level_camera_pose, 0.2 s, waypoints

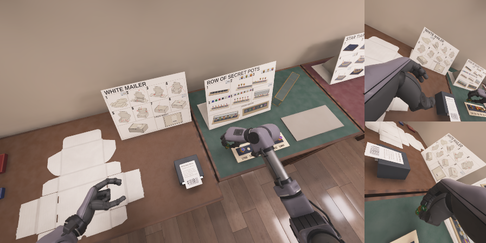R 231 782 312, 0 100 -1, -90 0 43, 12, tips 15 34 124, 22 61 125, 5 60 124, -12 43 56, -28 40 51. L -225 641 82, 84 43 34, 47 -23 -85, 48, tips 15 -15 124, 23 -78 125, 5 -78 125, -11 -40 66, -27 -38 59. Base. Head -17 60. Camera 877, 0 87 50, 100 0 0
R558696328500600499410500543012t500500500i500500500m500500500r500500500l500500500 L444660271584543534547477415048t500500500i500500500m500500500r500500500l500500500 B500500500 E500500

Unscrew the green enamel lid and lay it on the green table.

R558694328500600499414500551000t502515495i499492498m500495498r500499500l500499500
